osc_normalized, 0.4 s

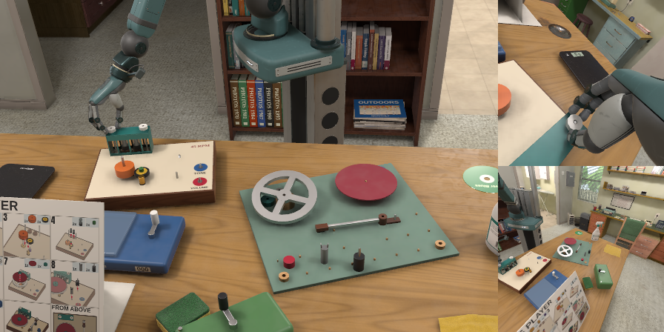R 596 161 131, 1 23 -97, 100 -5 0, 20, tips 10 28 123, 25 62 126, 6 64 125. Base. Camera 680 1598 924, -26 -78 -57, -93 36 -6

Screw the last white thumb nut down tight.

[0.000, 0.000, 0.000, -0.010, -0.002, 0.014, 0.39, 0.023, -0.002, 0.004, -0.006, 0.018, -0.001, 0.000, 0.009, 0.006, 0.000, 0.000, 0.000]
